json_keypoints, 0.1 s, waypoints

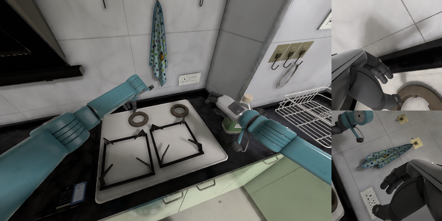R 560 -198 185, 78 14 -62, 44 58 68, 34, tips 15 22 124, 24 71 125, 6 72 125. L 672 196 60, 0 0 -100, -59 -81 0, 34, tips 15 -22 124, 24 -71 126, 6 -71 125. Base. Head 0 43. Camera 171 0 518, 73 0 -68, 0 -100 0
{"right": {"points": [467.1, -213.9, 259.0, 548.4, -213.2, 166.6, 572.2, -181.9, 203.6], "thumb": [15.5, 22.2, 124.3], "index": [23.8, 70.9, 125.4], "middle": [6.3, 71.5, 125.0]}, "left": {"points": [672.9, 195.6, 180.4, 656.5, 174.1, 60.4, 688.4, 217.6, 60.4], "thumb": [15.3, -22.2, 124.5], "index": [23.7, -70.9, 125.6], "middle": [6.3, -71.4, 125.3]}, "base": [0.0, 0.0, 0.000], "head": [0.001, 0.751]}

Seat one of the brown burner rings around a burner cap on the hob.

{"right": {"points": [466.9, -214.7, 258.1, 548.2, -213.9, 165.7, 572.2, -183.1, 202.9], "thumb": [15.3, 22.9, 124.3], "index": [23.0, 71.1, 125.5], "middle": [6.3, 70.6, 125.0]}, "left": {"points": [672.8, 195.5, 160.4, 656.4, 173.7, 40.4, 688.6, 217.7, 40.4], "thumb": [15.3, -22.3, 124.4], "index": [23.7, -70.3, 125.6], "middle": [6.3, -71.6, 125.3]}, "base": [0.0, 0.1, 0.000], "head": [0.010, 0.747]}
